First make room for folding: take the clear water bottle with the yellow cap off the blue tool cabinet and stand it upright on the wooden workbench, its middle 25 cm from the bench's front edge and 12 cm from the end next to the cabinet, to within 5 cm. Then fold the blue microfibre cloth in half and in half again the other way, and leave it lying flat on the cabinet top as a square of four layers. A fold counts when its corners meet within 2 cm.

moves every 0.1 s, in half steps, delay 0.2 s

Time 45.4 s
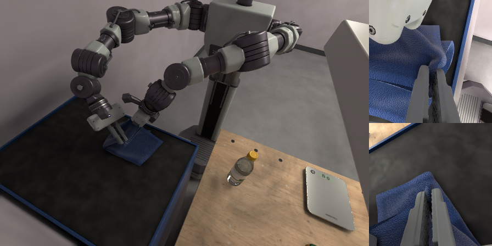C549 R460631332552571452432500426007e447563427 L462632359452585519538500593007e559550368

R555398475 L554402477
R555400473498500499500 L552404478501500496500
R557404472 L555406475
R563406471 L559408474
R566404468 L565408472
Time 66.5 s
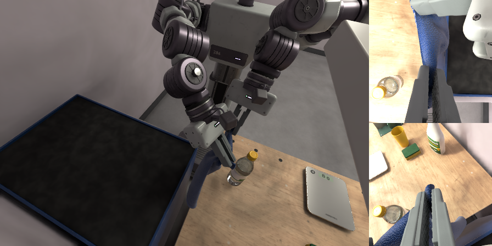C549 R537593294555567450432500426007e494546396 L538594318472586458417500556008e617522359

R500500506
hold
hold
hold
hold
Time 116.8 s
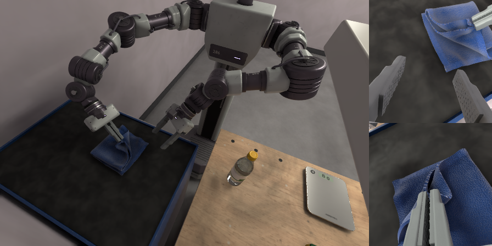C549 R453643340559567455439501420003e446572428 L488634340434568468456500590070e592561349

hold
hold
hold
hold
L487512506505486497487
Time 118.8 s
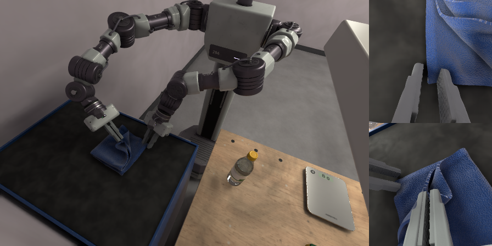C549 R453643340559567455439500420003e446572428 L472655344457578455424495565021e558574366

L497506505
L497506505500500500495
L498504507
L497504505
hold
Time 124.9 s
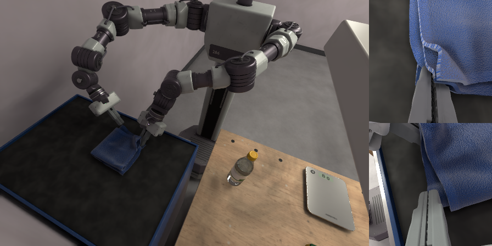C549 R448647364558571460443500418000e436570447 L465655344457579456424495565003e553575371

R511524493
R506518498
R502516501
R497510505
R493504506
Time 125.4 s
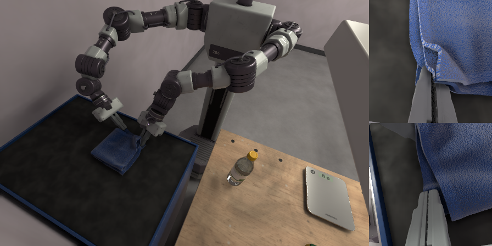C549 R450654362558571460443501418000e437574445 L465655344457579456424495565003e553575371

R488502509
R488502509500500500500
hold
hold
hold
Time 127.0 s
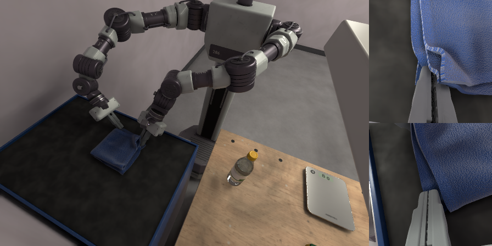C549 R446655363559570460444500417000e437574444 L465655344457579456424495565003e553575371

L514492513500500500507
L515496508
L512498499500500500516
L511498493
L511498493500500500514
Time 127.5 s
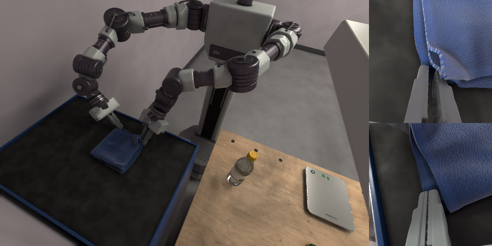C549 R446655363559570460444500417000e437574444 L467654346457579456424495565016e555574369

L511498495
L512498497
L517486508
L524474518500500500503e510476489
L531464523
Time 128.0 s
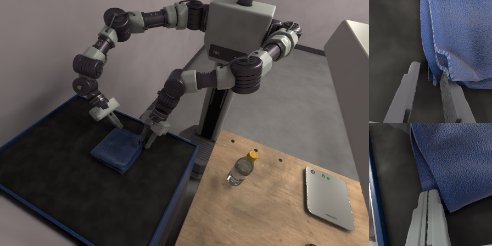C549 R446655363559570460444500417000e437574444 L470653345457579456424495565030e557573367

R503500503 L534460520500500500509
R501484504 L544452509
R502464501500502500523 L549446497500500500513
R512446492497504497500 L547452489497508503500
R526434481494504491540 L538462486495518503510
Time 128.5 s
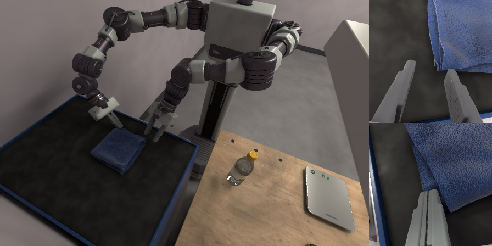C549 R445652364558570460443500418000e437572445 L479643348457579456424495565046e564564362

R536430472490506486540 L531474485491528506500
R535432470490506486536 L526478483490532509508
R524456481494506491500 L524484483490534509500
R511480493497502497500 L523482484490534509509
L525484485488534509500
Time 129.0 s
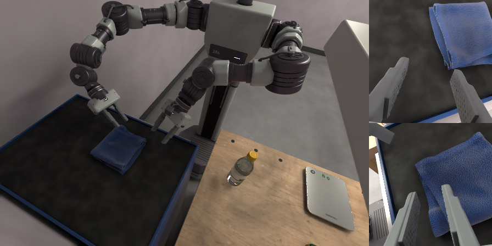C549 R452637357562562453439500420041e435569450 L486636344443573462441496581063e582561352

L523484486490532509500
L518490491493522506500
hold
hold
hold
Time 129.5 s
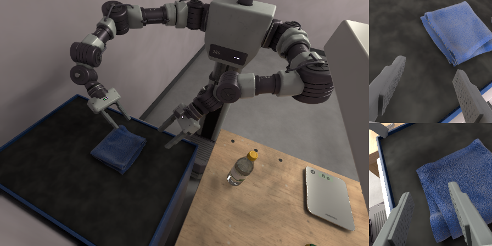C549 R452637357562562452439500420050e435569450 L490633340432567470460500592070e597562348

hold
R528512490501498502482
R553526480503496505465 L504498499
R564534475503494505500
R562534475503496505460
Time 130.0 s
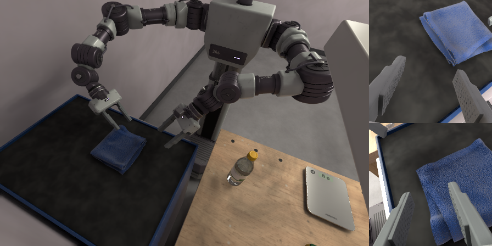C549 R456639356562563454440500420043e436571448 L490633341432567470460500592070e597563348

R558534478503496505465
R553532482503496505500
R542528487
R528524490
R521520492
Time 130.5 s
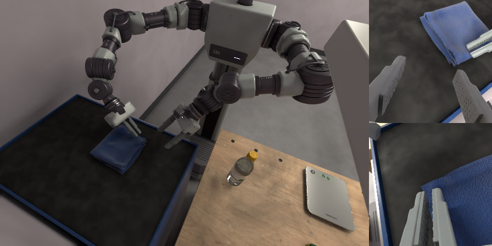C549 R469648350561567458443500418000e439574440 L490633340432567470460500592070e597563348

R519520493
R517514495
R516510498
R514504498
R510500499
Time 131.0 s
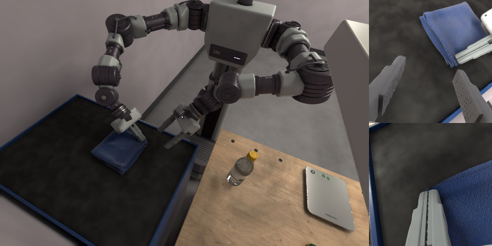C549 R473653348561567458443500418000e440577438 L490633340432567470460500592070e597562348

R506484500
R499468502
R486458508
R471456516498502499500
R451456526497504495500
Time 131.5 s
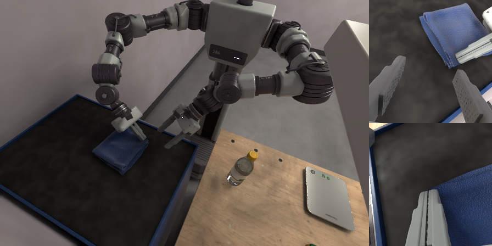C549 R473648348561567458443500418000e440575439 L490633340432567470460500592070e597563348

R437458534496506493500
R428458534496506493500
R434460532497504495500
R460474521497502497500
R488488508
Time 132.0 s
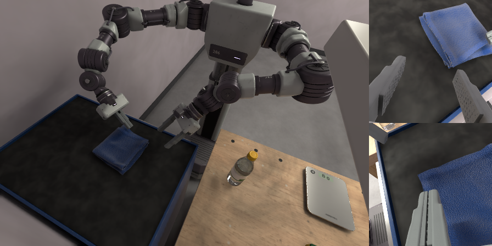C549 R458639354562563453440500420000e436571447 L490633341432567470460500592070e597563348

R502498501
L504498501
hold
R503502489499502504510 L496502501501494498487
R501508465501502510507 L482514496505484495500
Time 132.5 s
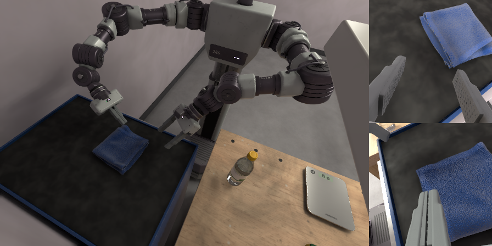C549 R455637356563562453440500420000e435570449 L490633340432567470460500592070e597563348

R501512444500502515510 L471522493506476492475
R501514435500504516500 L467528492508472490500
R500514438498504517511 L469528494508470490477
R500512438498504517500 L470526498506470490500
R500510440498504517505 L472524497506470492482
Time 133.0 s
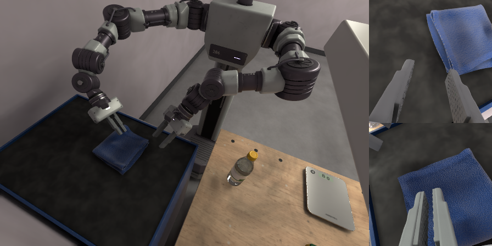C549 R454640343554568451438493422015e440570437 L483639338443573462443498582037e581564353

R502510439498504517500 L472524495506472492500
R502512437498504517506 L472526495508472492481
R502514437498504517500 L472526495508472490500
R500514440500504516506 L474526497506474492486
R500512440500504516500 L477526498504478493500
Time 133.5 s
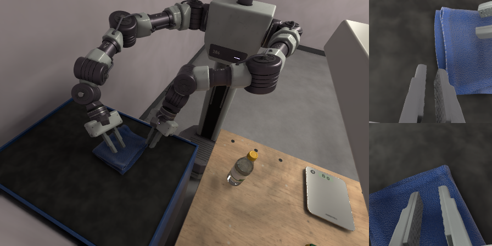C549 R453644327543575449437484424025e451571421 L475646337460580455424499565007e561569364

R502508454499504513500 L482530496
R504502478 L486530495500494500500
R504498499499500502500 L493528496
R503498505499500502500 L496520501
R504498507 L501512502
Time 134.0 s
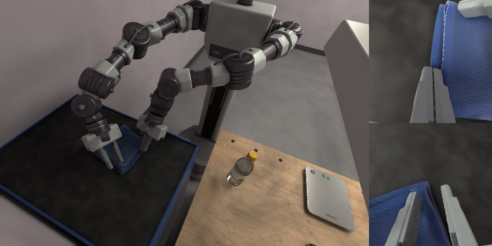C549 R452646316536578448438479425030e462574410 L469654335468582453417500556000e550575374

hold
hold
L505500503
hold
hold
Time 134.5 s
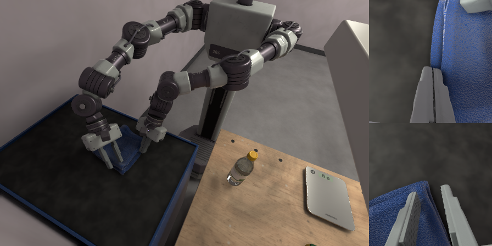C549 R452646317535578448438478425030e462573411 L469656335467582453417500556000e550576374

hold
R506498507
R506498509
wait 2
R505496505
L504500501
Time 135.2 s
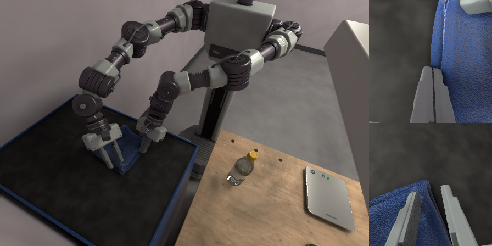C549 R452646317535578448438478425030e461573411 L469656336467582452417500556000e550576374

R505500505502500499497
R508510508507496494500
R513518509511492489500e567570457
R518520512512490492500e558580470 L506502500
R516520514e525560493
R514516513502498499493e494524510
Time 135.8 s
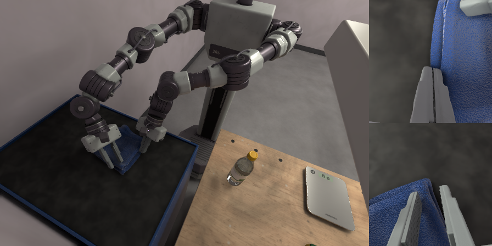C549 R453649317541579453439485422027e470583405 L469656335467582453417500556000e550576374

R512510515e476490511
R512502515499500498489
R514498515500500500500
R514502515501500502492
R514498513500500500494
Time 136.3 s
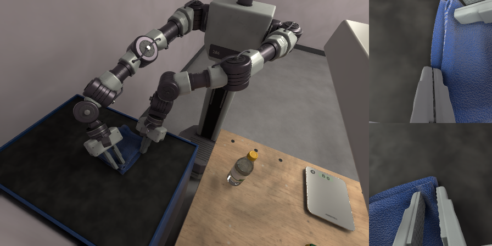C549 R455652319542579456441487420015e467582407 L469656335467582452417500556000e550576374

R511500511500500500500
hold
R505494505
R503490503
R501486498500500500490
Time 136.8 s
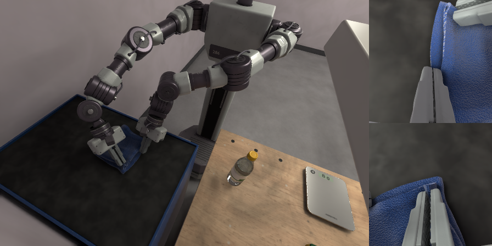C549 R456653320542579456441487420005e463576410 L469656335467582452417500556000e550576374

R500488494
R500492492
R500494494
hold
hold
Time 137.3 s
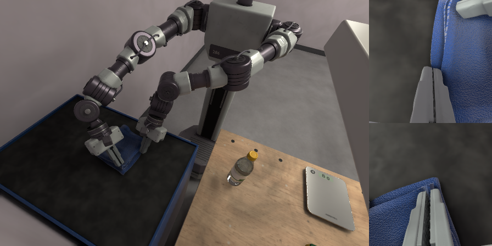C549 R455651318542579457441488420004e470584406 L469656335467582452417500556000e550576374

hold
hold
R502498501495504503500e474478511
R501498498489506507500
R498494501486508508500
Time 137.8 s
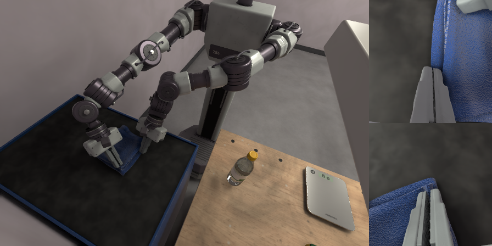C549 R455651317542579456441487420004e469583406 L469656335467582452417500556000e550576374

R501494502486508508500 L505500503
L509492502
R504496501 L515482500500502500510
R502496501501500502500 L526470497500502500506
L535462499498506501519
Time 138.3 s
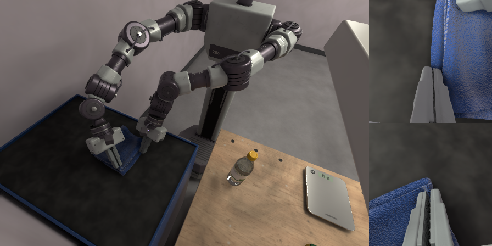C549 R454651316535577447438477425004e460573412 L469655336467582453417500556000e552575373

L538456504495518505500e556462448
L542456509492530510533e582464434
L543458513490536511500
L543458513491538513535
L542458516491538513500
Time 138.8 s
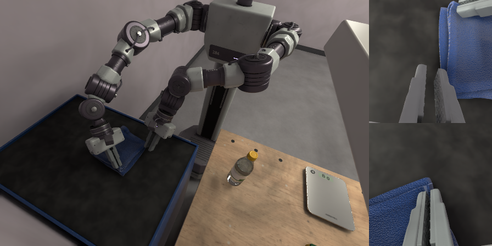C549 R454651316535577447438477425004e460572412 L478646336457578455427499568022e568566359

L543456515491540513534
L542456518490540511500
L540460516490536511500
L526474512494524508500
L512490505
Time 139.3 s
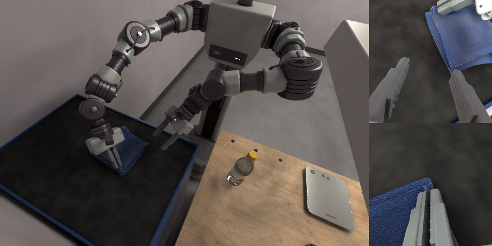C549 R454651316535577447438477425004e460573412 L488635340436569467453500589067e593561349

hold
hold
hold
hold
hold
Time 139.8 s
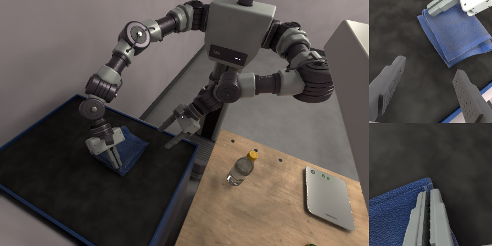C549 R454651316535577447438477425004e460573412 L490633340432567470460500592070e596561348

R505496503
hold
hold
R503496503
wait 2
R505502503
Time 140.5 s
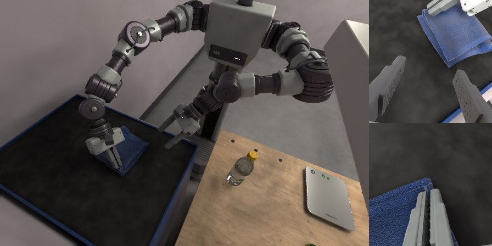C549 R454651316535577447438477425004e460573412 L490633340432567470460500592070e596561348

R505508503498500501510
R502504501
R498496499500500500519
R495490497
R495484497
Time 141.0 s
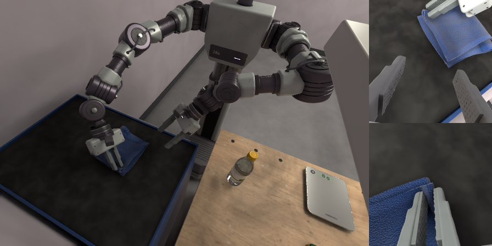C549 R453651315535577447438476425016e460574412 L490633340432567470460500592070e596561348

R497466503e508498492
R498452515500500500509e491472505
R498446538500500494500e466460526
R499454565500498485516
R496464586501496479500
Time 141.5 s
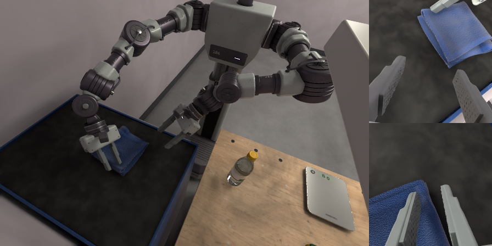C549 R451643317536577447438478425034e458570414 L490633340432567470460500592070e596561348

R494470601502494477519
R496474607503494474500
R496474607503494472519
R497474604505494472500 L504498501
R497474598503494474500
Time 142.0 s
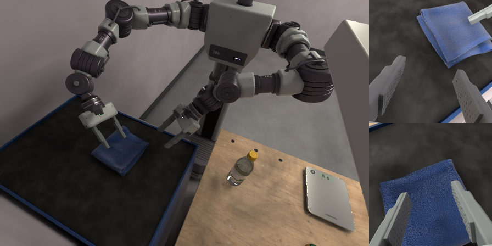C549 R449636340553568449437491423063e441563435 L490633341432567470460500592070e596561348

R499482565502496483500
R502492531502498491500
hold
hold
hold
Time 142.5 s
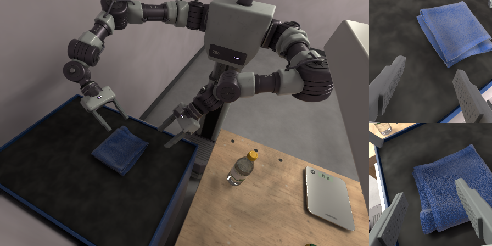C549 R448632354562562452439500421070e437563446 L490633341432567470460500592070e596561348

hold
hold
R501498502
hold
R502500501
